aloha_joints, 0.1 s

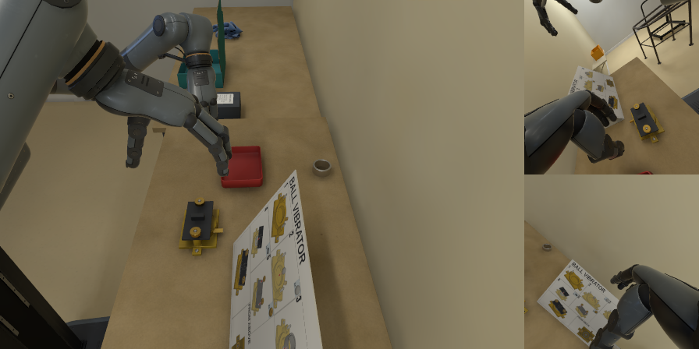R joints 75 73 -30 112 -101 101 -129, 483 -148 473, 0 0 -100, 100 0 0, 96, tips 17 -13 122, 29 106 123, 6 107 125, -18 107 121. L joints 25 52 -2 117 94 -98 -38, 490 223 271, 0 0 -100, -10 100 0, 37, tips 17 -20 124, 26 -74 125, 6 -75 124, -13 -40 66. Torso joints 753. Base. Camera 553 -529 778, 9 73 -68, 99 -12 -1
[0.429, 0.901, -0.037, 2.048, 1.637, -1.708, -0.662, 0.39, 0.017, -0.020, 0.124, 0.026, -0.074, 0.125, 0.006, -0.075, 0.124, -0.013, -0.040, 0.066, 1.305, 1.280, -0.530, 1.957, -1.758, 1.758, -2.254, 1.00, 0.017, -0.013, 0.122, 0.029, 0.106, 0.123, 0.006, 0.107, 0.125, -0.018, 0.107, 0.121, 0.753, 0.000, 0.000, 0.000]

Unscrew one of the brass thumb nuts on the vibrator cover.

[0.472, 0.891, -0.168, 1.973, 1.704, -1.745, -0.929, 0.38, 0.017, -0.018, 0.124, 0.026, -0.076, 0.125, 0.006, -0.076, 0.124, -0.013, -0.040, 0.067, 1.301, 1.281, -0.530, 1.960, -1.758, 1.756, -2.252, 1.00, 0.017, -0.013, 0.122, 0.029, 0.106, 0.124, 0.006, 0.107, 0.125, -0.018, 0.107, 0.121, 0.754, 0.000, 0.000, 0.000]
